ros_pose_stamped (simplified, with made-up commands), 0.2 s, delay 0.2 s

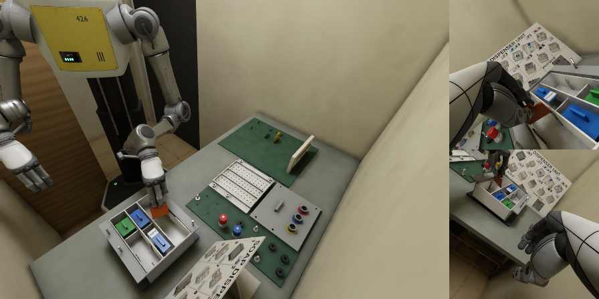R 505 -123 178, 7 6 -100, 76 64 9, 33, tips 14 26 135, 25 75 135, 6 76 135, -11 76 131. L 622 238 137, 43 12 -89, -86 -25 -45, 0, tips 17 -42 134, 26 -58 136, 7 -58 136, -11 -47 60. Base. Camera 1049 342 752, -71 19 -67, 20 98 6
right_pose: {position: {x: 0.5049, y: -0.1226, z: 0.1775}, orientation: {x: 0.422, y: 0.905, z: 0.040, w: 0.019}}
right_gripper: {position: 0.0332}
right_thumb: {thumb_x: 0.0145, thumb_y: 0.0261, thumb_z: 0.1345}
right_index: {index_x: 0.0246, index_y: 0.0751, index_z: 0.1352}
right_middle: {middle_x: 0.0063, middle_y: 0.0758, middle_z: 0.1352}
right_ring: {ring_x: -0.0112, ring_y: 0.0761, ring_z: 0.1313}
left_pose: {position: {x: 0.6219, y: 0.2378, z: 0.1374}, orientation: {x: -0.777, y: 0.586, z: -0.141, w: 0.181}}
left_gripper: {position: 0.0005}
left_thumb: {thumb_x: 0.0171, thumb_y: -0.0416, thumb_z: 0.1341}
left_index: {index_x: 0.0263, index_y: -0.0582, index_z: 0.1358}
left_middle: {middle_x: 0.0072, middle_y: -0.0584, middle_z: 0.1356}
left_ring: {ring_x: -0.0109, ring_y: -0.0468, ring_z: 0.0601}
base: {forward: 0.0000, left: 0.0000, turn_left: 0.000}

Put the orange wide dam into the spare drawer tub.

right_pose: {position: {x: 0.5052, y: -0.1237, z: 0.1773}, orientation: {x: 0.422, y: 0.905, z: 0.040, w: 0.019}}
right_gripper: {position: 0.0333}
right_thumb: {thumb_x: 0.0146, thumb_y: 0.0261, thumb_z: 0.1346}
right_index: {index_x: 0.0246, index_y: 0.0753, index_z: 0.1353}
right_middle: {middle_x: 0.0063, middle_y: 0.0754, middle_z: 0.1353}
right_ring: {ring_x: -0.0112, ring_y: 0.0761, ring_z: 0.1314}
left_pose: {position: {x: 0.6244, y: 0.2300, z: 0.1356}, orientation: {x: -0.856, y: 0.463, z: -0.111, w: 0.203}}
left_gripper: {position: 0.0000}
left_thumb: {thumb_x: 0.0181, thumb_y: -0.0636, thumb_z: 0.1251}
left_index: {index_x: 0.0231, index_y: -0.0460, index_z: 0.1309}
left_middle: {middle_x: 0.0056, middle_y: -0.0481, middle_z: 0.1305}
left_ring: {ring_x: -0.0116, ring_y: -0.0462, ring_z: 0.0599}
